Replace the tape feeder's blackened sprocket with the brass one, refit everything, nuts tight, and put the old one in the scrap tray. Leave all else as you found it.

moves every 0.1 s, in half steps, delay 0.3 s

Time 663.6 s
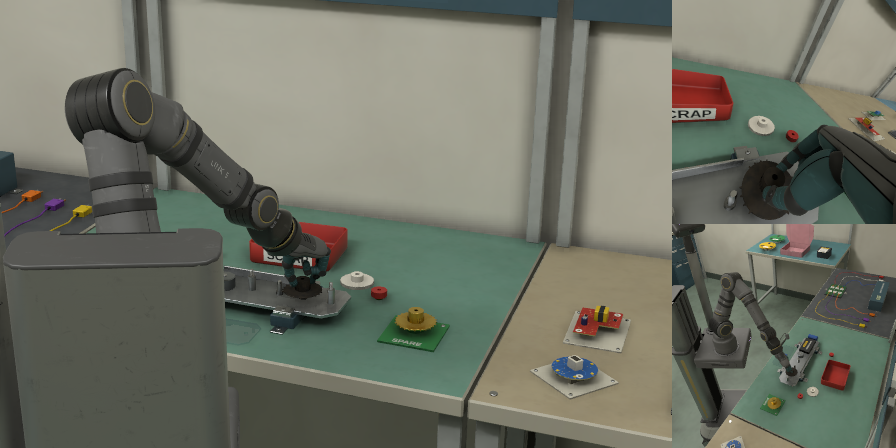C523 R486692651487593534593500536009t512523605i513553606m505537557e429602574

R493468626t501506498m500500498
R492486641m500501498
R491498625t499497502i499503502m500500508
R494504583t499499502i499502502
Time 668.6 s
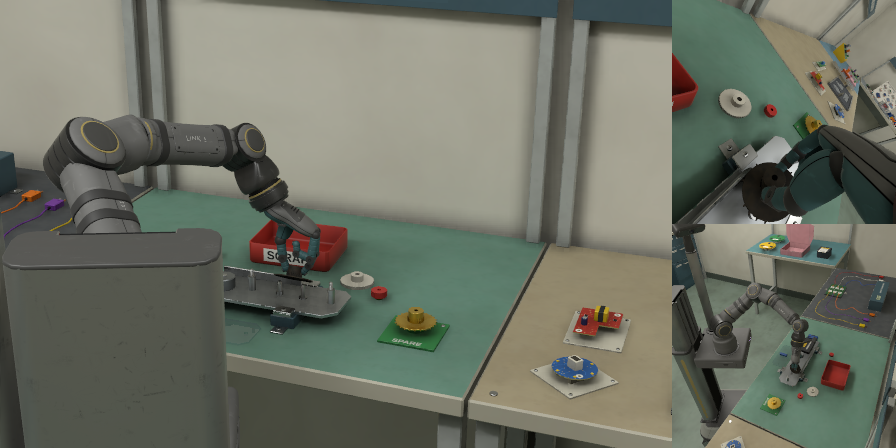C523 R483691657489599498597510477010t513522604i514552605m505537557e415626600

R499450572524492493500
R500468605530492491500
R498484622533490489500m500501498
R498494629536490488500
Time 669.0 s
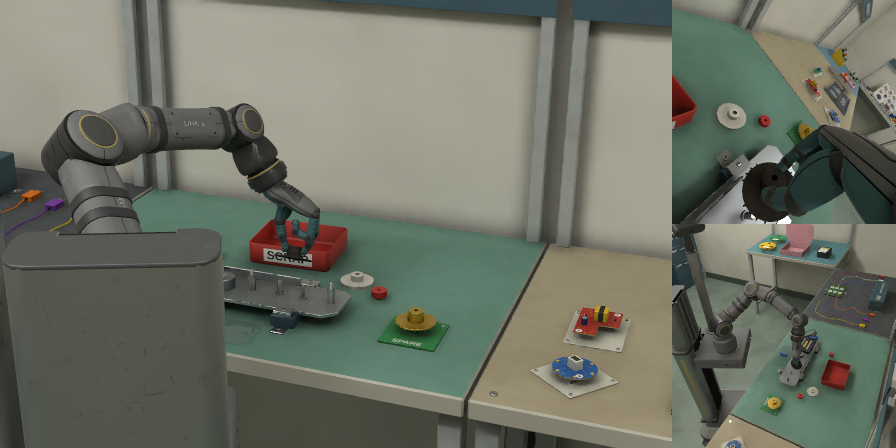C523 R483682662492600505598509480010t513522604i514552605m506537554e416624599

R496500632536488488500
R498502633538488489500e524554545
R497508631537488491500
R498530613535490490500t502513496i501488496
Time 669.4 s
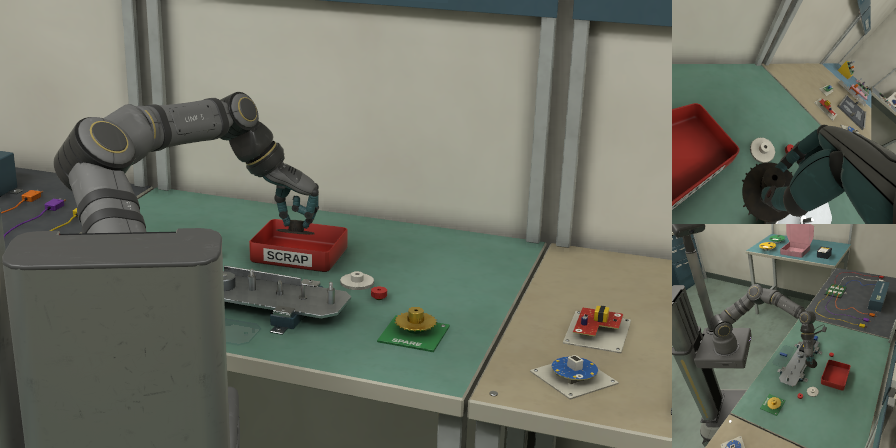C523 R483680682497598522599506486010t513522604i514552605m506538552e419629604

R499554590533490490500
R498568558526492494500
R499566531519494494500
R501546512
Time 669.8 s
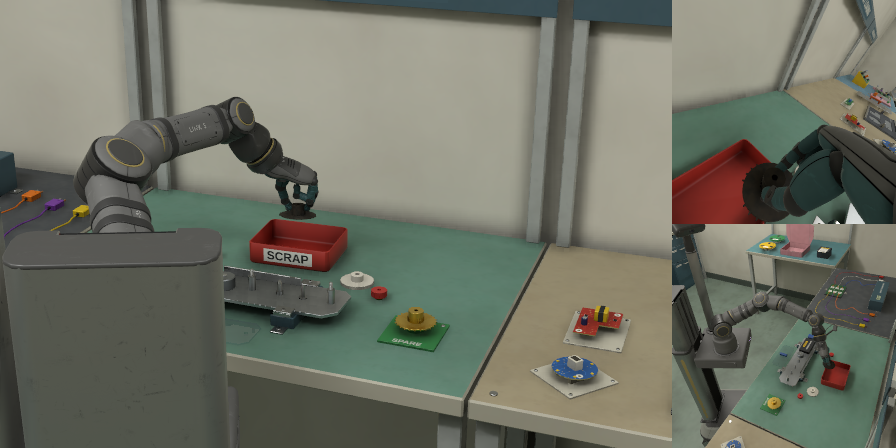C523 R483684701501592539600502493010t514522604i513552605m506538552e422638611

hold
R500510500
R501504498502500501500
hold
